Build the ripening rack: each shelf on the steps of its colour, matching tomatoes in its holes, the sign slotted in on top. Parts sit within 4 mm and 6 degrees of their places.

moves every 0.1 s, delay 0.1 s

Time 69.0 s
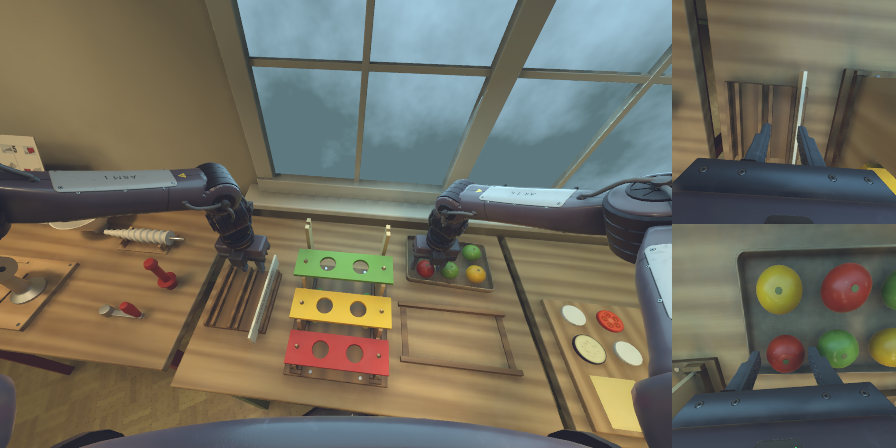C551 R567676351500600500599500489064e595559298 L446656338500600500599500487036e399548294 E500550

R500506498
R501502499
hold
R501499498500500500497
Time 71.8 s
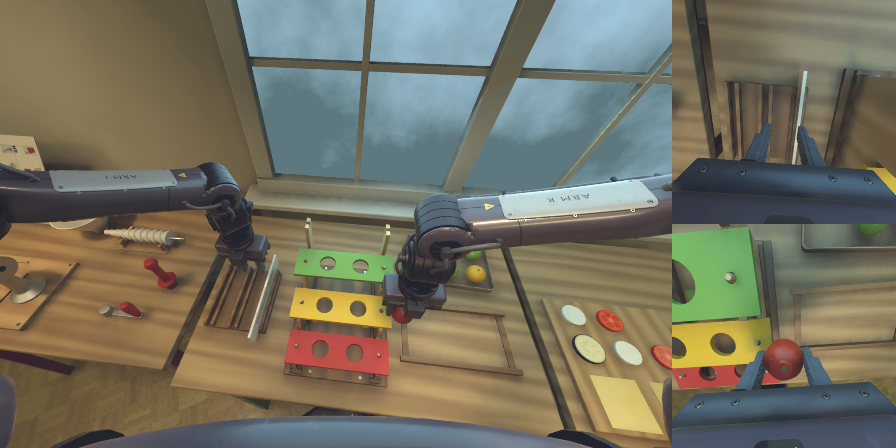C551 R532645302500600500600500491048e598545296 L446655339500600500599500487036e399548295 E500550

R453503475e454507526
R452508479e450513523
R452514484500501501500e448516519 Le503498502
R453519489e448518515
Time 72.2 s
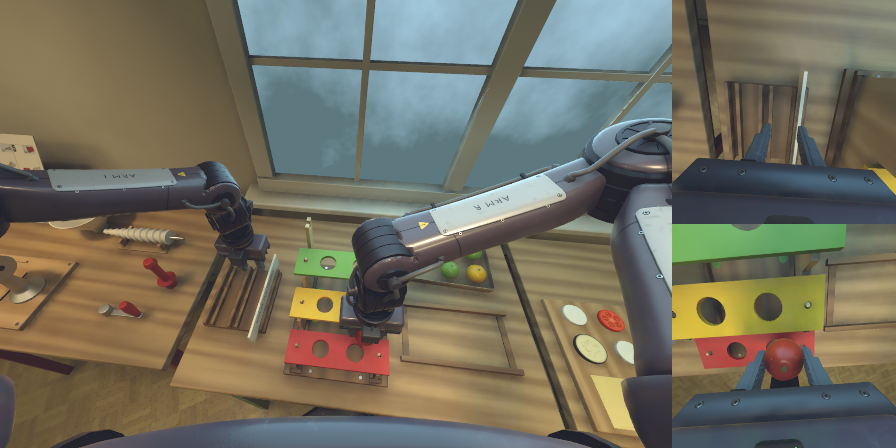C551 R511648293500600500599500490048e576549307 L446655339500600500599500487036e399547294 E500550

R455523494
R460524497
R471517498
R482511499
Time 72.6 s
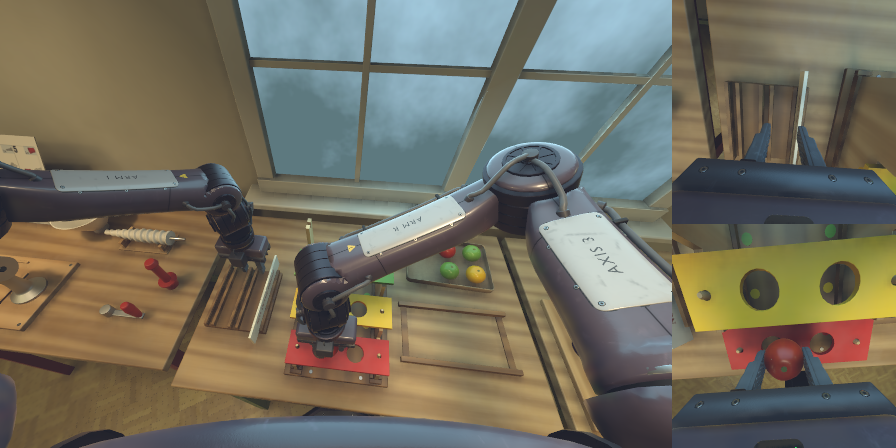C551 R494658292500600500599500490048e560557309 L446656339500600500599500487036e400547295 E500550

R493505500
hold
hold
hold
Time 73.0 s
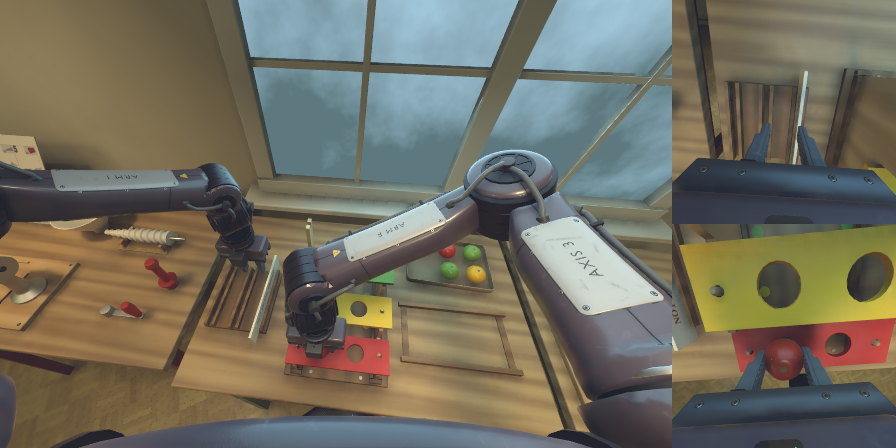C551 R491661292500600500599500490048e555559309 L446656339500600500599500487036e400547295 E500550

hold
hold
hold
R502500499
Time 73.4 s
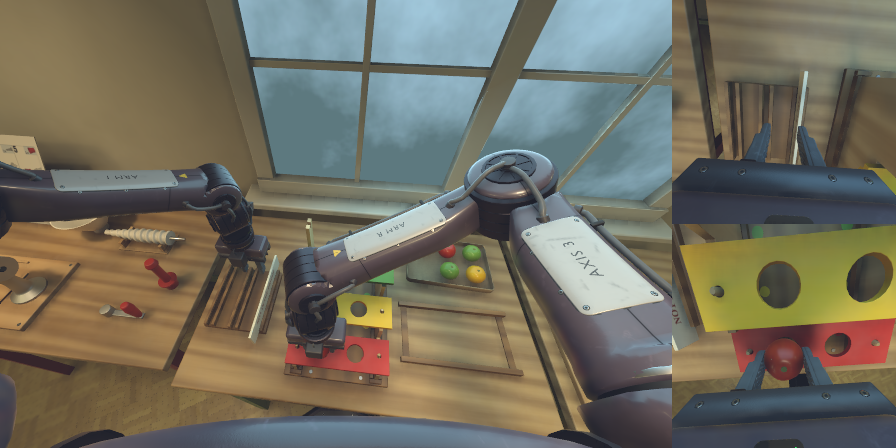C551 R491660292500600500599500490048e555559309 L446656339500600500599500487036e400547295 E500550

hold
hold
hold
R501503499
